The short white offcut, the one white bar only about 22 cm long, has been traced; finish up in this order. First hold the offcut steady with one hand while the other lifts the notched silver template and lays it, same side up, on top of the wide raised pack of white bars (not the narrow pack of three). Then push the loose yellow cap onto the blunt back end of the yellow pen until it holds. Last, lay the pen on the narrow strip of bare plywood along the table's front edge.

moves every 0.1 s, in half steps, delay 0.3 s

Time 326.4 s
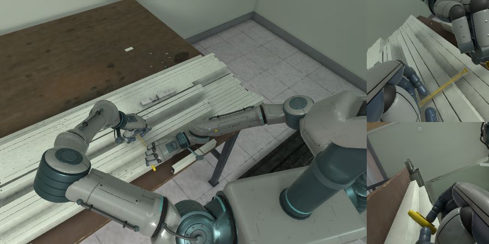C551 R488716370431572500447450432000t518532604i519555603m507533576r492529569l483531561e608656387 L475716395500600500418500443007t517471604i518434605m506464587r491469578l481468571e451627309

Li501505499
Lt500497500i501505499
Lt500497500i500504499
Lt500496500i500504499
Rt499501498r499501498 Lt500499499i500501499
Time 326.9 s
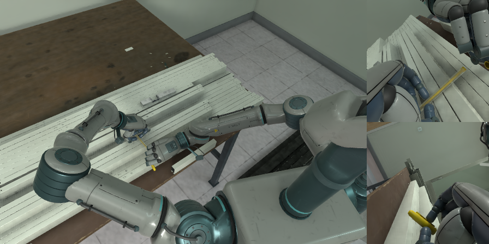C551 R488716370431572500447450432000t518532604i519555603m507533576r492529569l483531561e608656387 L475716395500600500418500443000t517465604i519442604m506464587r491469578l481468571e451627309

Lt501499498i501502498m500500498r500501498l501500499
Lt501498497i501503497m500502496r501501496l502501496
Li501503498m500502496
Lt500497498i500504498m500502496r500501496l502501496
L501500498t499497499i500505498m500502496r500501496l501500497
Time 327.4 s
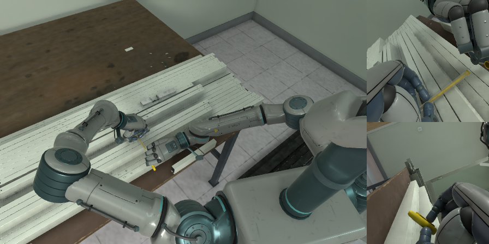C551 R488716370431572500447450432000t518532604i519555603m507533576r492529569l483531561e608656387 L475716395500600500418500443000t517463604i520446603m506464587r491469578l481468571e451627309

L504500493t500496499m500501496r500501496
L508498490t500495498i501506497l500500498
L508498490t500494497i501507496m500500498r500500497
L504500493t500493496i501507495
Li502508495m500500499r500500498
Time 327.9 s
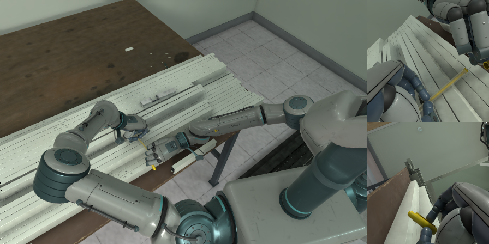C551 R488716370431572500447450432000t517532603i519555603m507533576r492530569l483531561e608656387 L476716394500600500418500443000t518461603i520446603m506467581r492470573l483469565e451626309

Lt501491495i501509494m500500499r500500498
L502500500
Lt502489494i502510493m500500498r500500497l501500499
hold
Lt502488493i502511492m500500498r500500497
